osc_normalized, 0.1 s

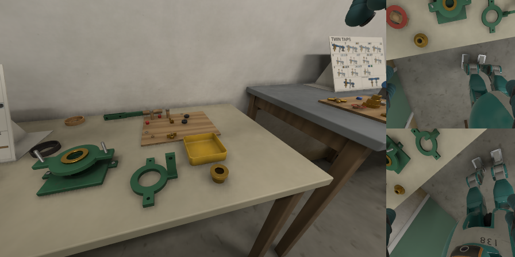R 365 -72 363, -16 38 -91, -43 -86 -29, 126, tips 0 -75 146, 12 74 147, -12 74 147. L 319 303 452, 1 0 -100, 1 -100 0, 126, tips 0 75 145, 12 -74 147, -12 -74 147. Base. Head 0 30. Camera 198 0 308, 87 0 -50, 0 -100 0

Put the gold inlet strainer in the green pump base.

[0.040, -0.102, -0.007, -0.101, -0.059, 0.036, -1.00, 0.000, 0.000, 0.000, 0.000, 0.000, 0.000, 0.000, 0.000, 0.000, 0.000, 0.000, 0.000, 0.000, 0.000, 0.000, -1.00, 0.000, 0.000, 0.000, 0.000, 0.000, 0.000, 0.000, 0.000, 0.000, 0.000, 0.000, 0.000, 0.000, 0.000]
